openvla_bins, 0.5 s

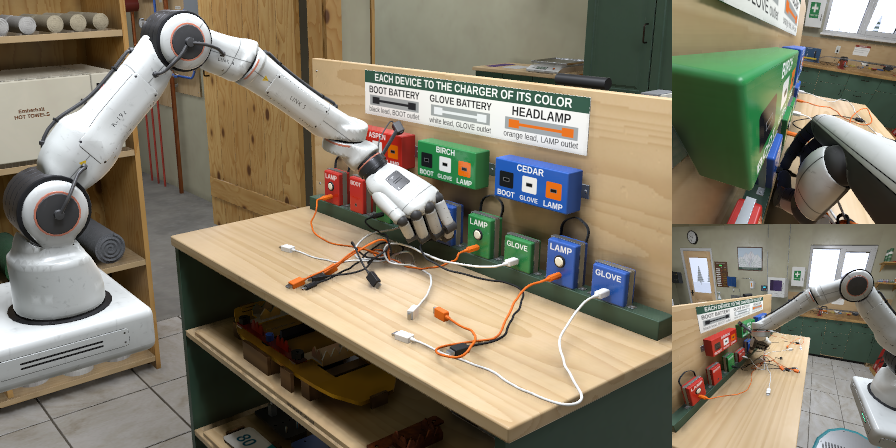R 213 33 1635, 43 77 47, 52 21 -82, 0, tips 22 54 155, 26 78 157, 9 64 89, -14 61 79, -31 60 72. Base. Camera 570, -2 -95 -30

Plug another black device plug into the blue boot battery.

128 128 128 128 128 128 9 126 115 131 125 141 131 128 127 131 128 127 130 128 127 130 128 128 128
